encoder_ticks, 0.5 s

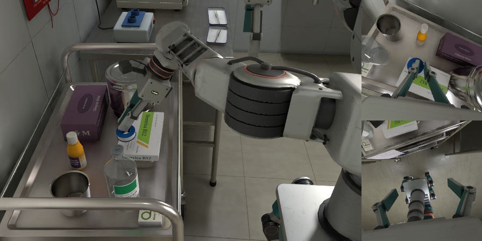R joints 113 33 -81 119 -108 122 -133, 397 -132 1088, 0 0 -100, 0 -100 0, 144. L joints 97 0 -103 70 -141 88 -114, 714 -19 907, 53 8 -85, 24 -97 6, 15. Torso joints 259. Camera 512 688 1489, 6 -78 -63, -100 -7 0
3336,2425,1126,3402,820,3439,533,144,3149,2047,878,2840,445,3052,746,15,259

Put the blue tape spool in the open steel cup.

3336,2425,1126,3402,820,3440,534,144,3149,2145,989,2699,554,3060,683,12,259
